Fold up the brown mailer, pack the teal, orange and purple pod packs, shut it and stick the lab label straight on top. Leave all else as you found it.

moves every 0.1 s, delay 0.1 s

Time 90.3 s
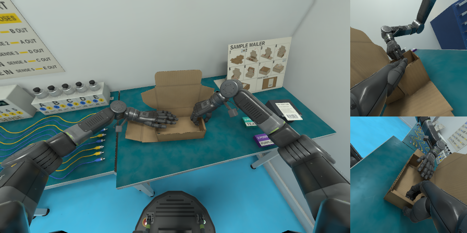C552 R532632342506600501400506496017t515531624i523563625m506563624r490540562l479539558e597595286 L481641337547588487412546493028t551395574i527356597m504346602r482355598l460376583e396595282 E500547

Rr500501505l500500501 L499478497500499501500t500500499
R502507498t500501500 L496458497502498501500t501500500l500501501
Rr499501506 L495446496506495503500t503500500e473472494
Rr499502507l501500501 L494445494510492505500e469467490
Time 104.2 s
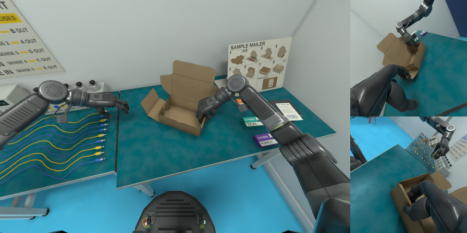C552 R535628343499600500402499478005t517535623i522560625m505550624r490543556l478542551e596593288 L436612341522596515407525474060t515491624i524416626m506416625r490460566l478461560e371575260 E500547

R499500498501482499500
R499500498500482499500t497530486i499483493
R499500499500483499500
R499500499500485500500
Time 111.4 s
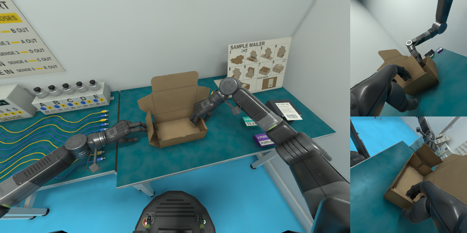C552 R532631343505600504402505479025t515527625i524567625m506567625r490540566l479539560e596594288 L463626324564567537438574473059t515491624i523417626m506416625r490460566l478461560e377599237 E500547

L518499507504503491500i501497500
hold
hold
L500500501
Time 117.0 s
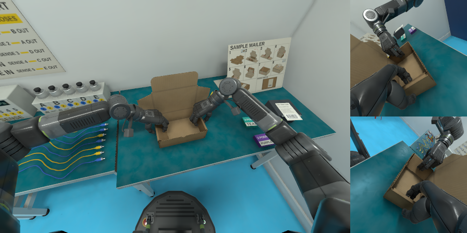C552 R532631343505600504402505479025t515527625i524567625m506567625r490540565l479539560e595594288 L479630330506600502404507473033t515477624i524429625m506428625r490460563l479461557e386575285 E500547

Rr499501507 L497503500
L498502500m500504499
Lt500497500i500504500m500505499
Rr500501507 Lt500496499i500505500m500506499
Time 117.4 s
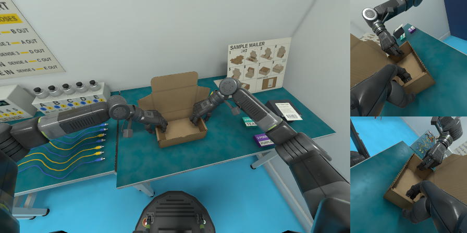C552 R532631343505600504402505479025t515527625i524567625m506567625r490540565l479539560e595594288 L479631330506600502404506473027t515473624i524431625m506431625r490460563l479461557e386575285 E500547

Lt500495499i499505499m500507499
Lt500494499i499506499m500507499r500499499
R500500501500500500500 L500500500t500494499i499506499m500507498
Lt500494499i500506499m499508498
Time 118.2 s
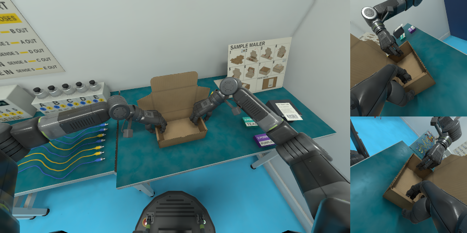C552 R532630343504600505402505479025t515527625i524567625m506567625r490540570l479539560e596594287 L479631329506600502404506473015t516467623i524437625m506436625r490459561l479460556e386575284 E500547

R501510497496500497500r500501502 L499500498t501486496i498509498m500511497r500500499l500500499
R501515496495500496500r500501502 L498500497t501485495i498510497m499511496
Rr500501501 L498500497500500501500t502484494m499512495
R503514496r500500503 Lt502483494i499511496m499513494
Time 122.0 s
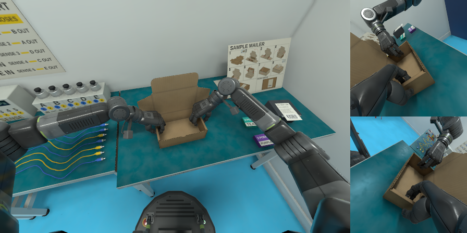C552 R532631343506600503402507479025t515527625i524567625m506567625r490539566l479539560e595594289 L479631329506600502404506472003t515463622i523445623m502444623r490457556l478458551e386574285 E500547

Rr499502508 L500504501t502474488i498510496m503513494
L500506500t500481493i499507498m501509496
L500507500t499485495i500505499m498506498
Rr500502508 L500508500499500501500t498488496i500503499m499504498
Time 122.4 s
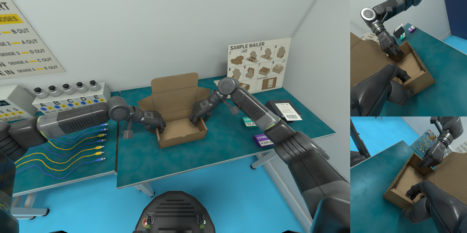C552 R532631343506600503402507479025t515527625i524567625m506567625r490540565l479539560e595594289 L479631330506600503404507472004t516463622i523445624m506444624r490457556l478458551e386574285 E500547

L501510500498500503500t498491497i500503499m500504499
L501512500498500506500t498492497i499502499m500503499
L501514500497500508500t498493498
L501516500497500508500t499493498i499501499m500502499
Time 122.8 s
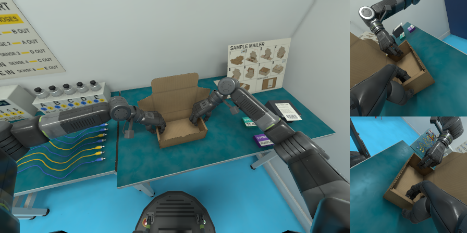C552 R532631344506600503402507479025t515527625i524567625m506567625r490540565l479539560e595594289 L479632330502600502404503472005t515464623i523444624m506443624r490457555l478458551e388574287 E500547

L501517500496500508500t502493498i500502499m500503499
Rr500501508 L500518500496500508500
R503513497 L500517499496500507500t502492498i500501500
hold
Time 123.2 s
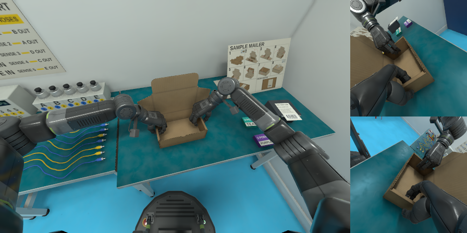C552 R532631344506600503402507479025t515527625i524567625m506567625r490540565l479539560e595594290 L479633331493600501404493473006t515466623i523445623m506445623r490457553l477458551e391573291 E500547

L498515498
Lt501491497
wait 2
Lt501494499r500500502
L497514498496499500500t500499500m500501500r500500501
Lt500501500i500499500m500499500
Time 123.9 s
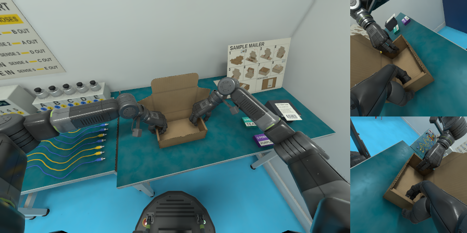C552 R531631343506600503402507479025t515527625i524567625m506567625r490540565l479539560e594594289 L479634330490600501404491473007t515468624i523446623m506446623r490457553l477458551e392573291 E500547

Lt500501500i500498500m500498500r500500501
Lt500501500i500497500m500497500
Lt500501499i500497500m500496500r500500501
Rr499500508 Lt500504500i500493501m500491501r500501503l500500501
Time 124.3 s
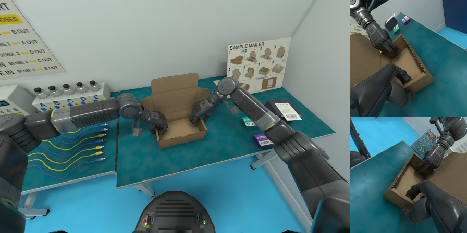C552 R531631343506600503402507479025t515527625i524567625m506567625r490540565l479539560e594594289 L480634330490600500404490473012t514471624i522443623m506444623r490458551l477458551e392573292 E500547

Lt501505500i501492501m500491501r500502508l501502505
Li501493502m500493502r500502514l501501503
Lt500500501i501496501r500499516l501502505
Li500498501m500498501r500500518l500500503
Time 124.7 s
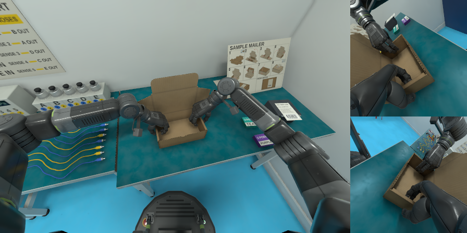C552 R531631343506600503402507479025t515527625i524567625m506567625r490539566l479539560e594594289 L480634330490600500404491473026t515475624i523435625m506434625r490459554l478459554e392573292 E500547

Li500499500r500500515l500500502
Rr500501507 Lt500499500i500499500r499499518l501500502
Lr499499518
Rr501501507 L496513499r499498518
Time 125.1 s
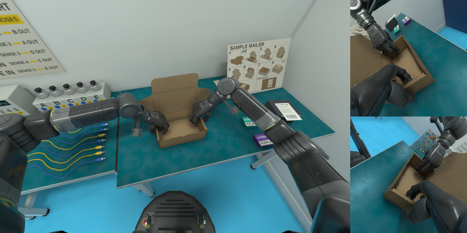C552 R531631344506600503402507479025t515527625i524567625m506567625r490539566l479539560e594594290 L480633331491600501404491473025t515474625i523433625m506433625r490459560l478460558e392573292 E500547

L496506499r499498518
L497495499r499497517l500501501
L498482500r499496515
L500472500497500499500e496485501
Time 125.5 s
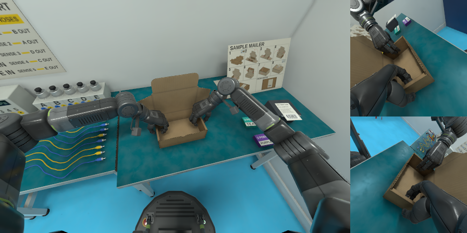C552 R532631343507600503402507479025t515527625i524567625m506567625r491539565l479539560e595594289 L479630330490600500404490472025t515473625i523433625m506433625r489460573l478461559e391571291 E500547

Rr499501508 L500468500500500494500r500500498l501500500e490486495
L498472499502500489500r501502490
L497479499503500485500r501502489
L497484500503500486500r501501492
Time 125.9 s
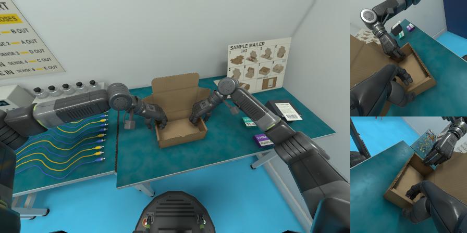C552 R531631343506600503402507479025t515527625i524567625m506567625r490539565l479539560e595594289 L479619329500600501404500472025t515473625i523433625m506433625r490459572l479461559e386568287 E500547

L499490500502500491500r500501497
Lr500501498
Lr500500499
L501501501
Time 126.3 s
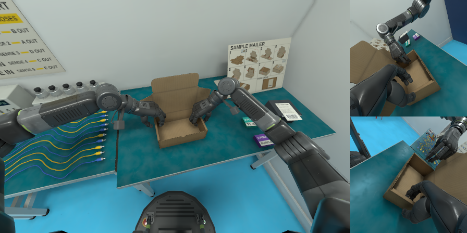C552 R532631343507600503402507479025t515527624i524567625m506567625r490539565l479539560e595594289 L479616329511599503404511473025t515473625i523433625m506433625r490460566l479461559e383568284 E500547

hold
R503499498
R503482499
R503470499496500503500
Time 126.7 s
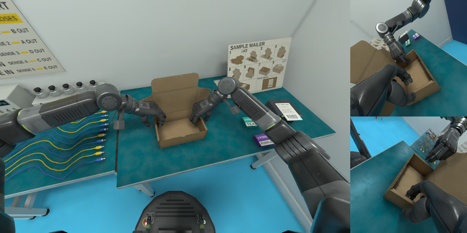C552 R532629342508600501403508479025t515527625i524567625m506567625r490540571l479539560e595593289 L478616329510599503404511472025t515473625i523433625m506433625r490460566l479461559e383568283 E500547

R502466500497500509500
R504472497496500514500r500499497
R505477497496500517500r500499496
R505485498497500513500r500499496
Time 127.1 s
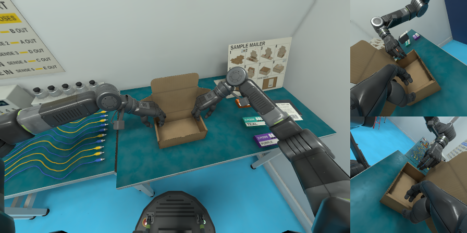C552 R533618341492600497403491479025t515527625i524567625m506567625r490540570l479539560e597591288 L478616329510599503404511472025t515473625i523433625m506433625r490460566l479461559e383568283 E500547

R503492499498500507500
Rr500500498
hold
R499500499
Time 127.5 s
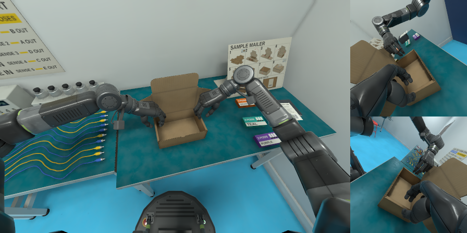C552 R533616341485599495403485479025t515527625i524567625m506567625r490539568l479539560e598592287 L478616329510599503404511472025t515473625i523433625m506433625r490460566l479461559e383568283 E500547

Rr500501499
hold
R500500499r500501499
R500501499
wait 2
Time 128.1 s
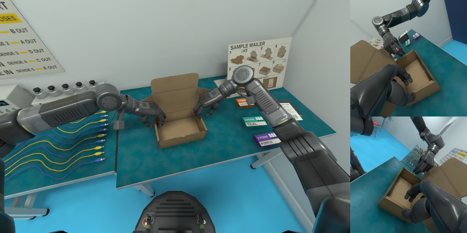C552 R533616341486599495403485479025t515527625i524567625m506567625r490540566l479539560e597592287 L478616329510599503404511472025t515473625i523433625m506433625r490460566l479461559e383568283 E500547

hold
Li500499500
Lt500506501i500492502m500496501r500501502l500500501
Lt500519502i500479503m500485502r500503515l501502509
Lt500531500i498472501m499473502r498485544l500497531
R500499499 Lt500532498i497474498m498470500r496450553l496470547
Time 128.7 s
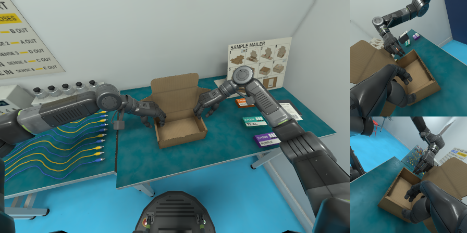C552 R533616341486599495403485479025t515527625i524567625m506567625r490540566l479539560e597592287 L478616329510599503404511472049t515485626i524418628m506423627r490463576l480463565e383568283 E500547

Li498482496m498477498r497434537l491441535
Lm498486498r500455512l493439510
Lt500504499r501480499l497466496
Lr500490498l500486494
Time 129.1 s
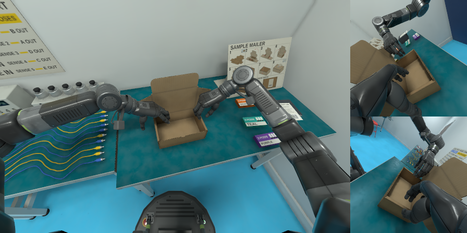C552 R533616341486599495403485479025t515527625i524567625m506567625r490540566l479539560e597592287 L478616329510599503404511472096t515511623i521395625m504395626r488401623l472403606e383568283 E500547

hold
hold
Lr500499500
hold
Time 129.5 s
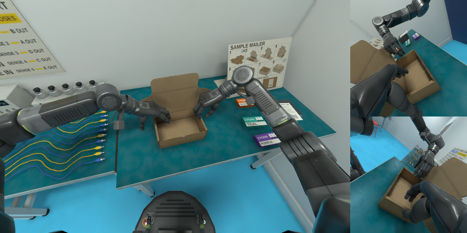C552 R533616341486599495403485479025t515527625i524567625m506567625r490540566l479539560e597592287 L478616329510599503404511472096t515512623i521395624m504393626r487393622l472398604e383568283 E500547

Ri500501500
Rt500494501i500508502m500504501r500499502
Rt500481502i499519503m500515503r500497515l501498508
Rt500469500i498530500m499524503r498516544l500504531
Rt500468497i497529497m498533499r496550552l496531547
Ri498520496m498525497r497566536l493562534
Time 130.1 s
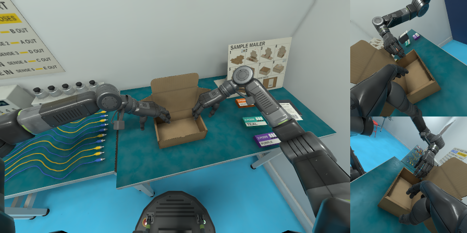C552 R533616341486599495403485479081t515499625i522597627m505592628r488554611l479543592e597592287 L478616329510599503404511472096t515512623i521395624m504393626r487393622l472398604e383568283 E500547

Rr500545512l493561510
Rm500505499r501520499l495536495
Rr500509499l499512495
Rr500507499l500503498
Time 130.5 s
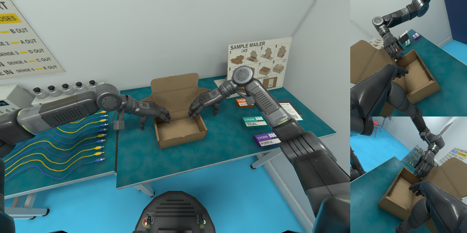C552 R533616341486599495403485479096t515489623i521606624m504606625r488602622l472603603e597592287 L478616329510599503404511472096t515512623i521395624m504393626r487393622l472398603e383568283 E500547

hold
hold
R500498499 L500498499
R500493499e498497499 L500493499501500500500e501502498
R500485499501500500500e495491498 L500485499e503502495
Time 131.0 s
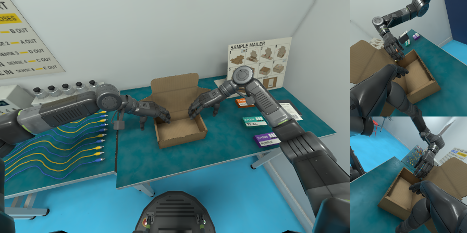C552 R533616341486599495403485479096t515488623i521606624m504606625r488607622l473601604e597592287 L478616329510599503404511472096t515512623i521395624m504393626r487393622l472398603e383568283 E500547

R500476499e492485497 L500477499e505499493
R500471498e490481497 L500471499e506495494
R500472498e491479498 L501472499e507492495
R500476499e492479497 L501476499e506489495
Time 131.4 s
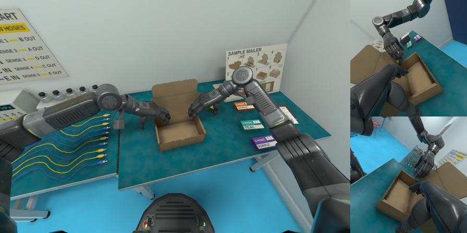C551 R533615345485599496403485479096t515488623i521606624m504606625r488607622l473601604e594593290 L478614332511599504405511472096t515512623i521395624m504393626r487393622l472397603e385575284 E500547

R500478500e493478497 L500478499e505488495
R500478499e493479497 L500477499e505487495
R500477499e494478498 L500477500e506487496
R500478499e493479498 L500478499e506489496
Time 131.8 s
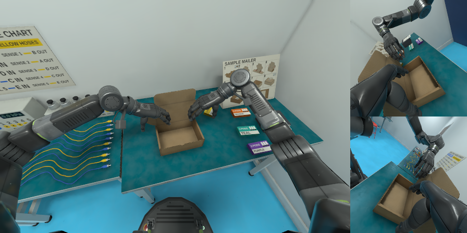C549 R533616348486599496403485479096t515488623i521606624m504606625r488607622l473601604e592594292 L478615336511599503405511472096t515512623i521395624m504393626r487393622l472397603e387579285 E500547

R500481500e493481497 L500481499e507491495
R500489499e493486497 L500488499e507496495
R500496499e495494498 Le505501497
R500499499499500500500
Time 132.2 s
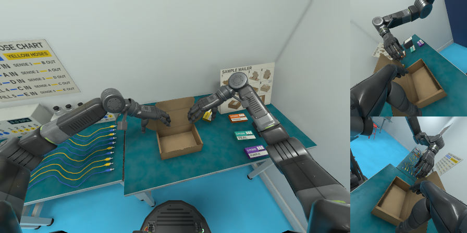C548 R533619351486599496403485479096t515488623i521606624m504606625r488607622l473601604e589597294 L478618338511599503405511472096t515512623i521395624m504393626r487393622l472397603e389586286 E500547

hold
hold
hold
hold
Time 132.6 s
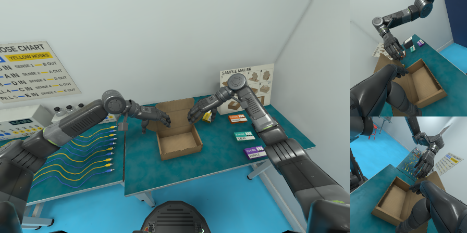C548 R533619350486599495403485479096t515488623i521606624m504606625r488607622l473601604e589597294 L478618338510599503405511472096t515512623i521395624m504393626r487393622l472397603e389586286 E500547

hold
hold
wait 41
R505499480 L505499480
R509499464 L509499464
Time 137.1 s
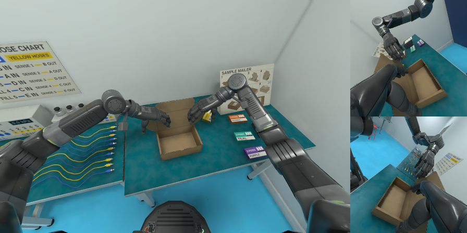C548 R533619350486599495403485479096t515488623i521606624m504606625r488607622l472603603e590598293 L479618338510599503405511472096t515512623i521395624m504393626r487393622l472397603e389586285 E500547

R509500466 L509499466
hold
hold
hold
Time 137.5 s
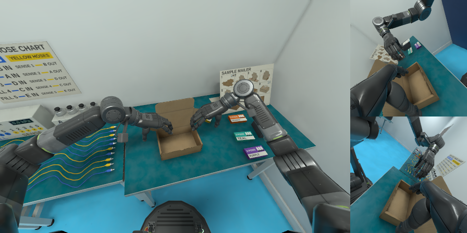C548 R535619341485599496403485480096t515488623i521606624m504606625r488607622l472603603e595601288 L481618329510599504405511472096t515512623i521395624m504393626r487393622l472397603e387587284 E500547

R499499500500500500500
L500499499
hold
L500499498
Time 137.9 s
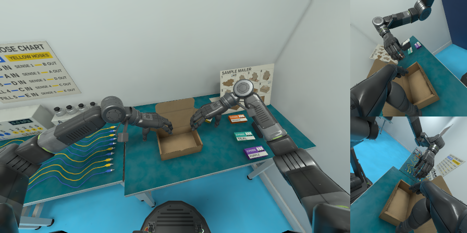C548 R535619341486599495403485480096t515488623i521606624m504606625r488607622l472603603e595601287 L481618328510599503405511472096t515512623i521395624m504393626r487393622l472397603e387587283 E500547

hold
R501499500 L500499498
R501498500 L500498497
hold
